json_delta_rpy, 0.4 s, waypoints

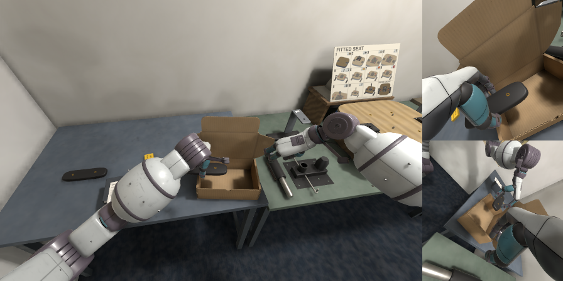R 657 -228 173, 37 4 -93, -13 99 -1, 35, tips 21 30 153, 30 85 154, 6 85 154. L 618 80 130, 0 2 -100, -100 -6 0, 51, tips 21 -20 153, 33 -91 155, 9 -92 154. Base. Head 5 44. Camera 149 7 740, 72 6 -69, 9 -100 0

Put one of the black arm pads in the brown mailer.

{"right": {"position": {"x": -0.1, "y": 0.4, "z": 0.8}, "rotation": {"roll": 0.1, "pitch": 0.0, "yaw": 0.0}, "grip": 0.30, "thumb": {"thumb_x": 0.2, "thumb_y": 0.1, "thumb_z": 0.0}, "index": {"index_x": 0.0, "index_y": -0.1, "index_z": 0.0}}, "left": {"position": {"x": 6.6, "y": -99.8, "z": -4.0}, "rotation": {"roll": 0.0, "pitch": 0.0, "yaw": -0.1}, "grip": 0.31, "thumb": {"thumb_x": 2.5, "thumb_y": -24.1, "thumb_z": -4.5}, "index": {"index_x": -1.6, "index_y": 14.7, "index_z": -2.9}, "middle": {"middle_x": -0.3, "middle_y": 11.0, "middle_z": -2.9}}, "base": {"forward": -0.1, "left": 0.2, "turn_left": 0.0}}
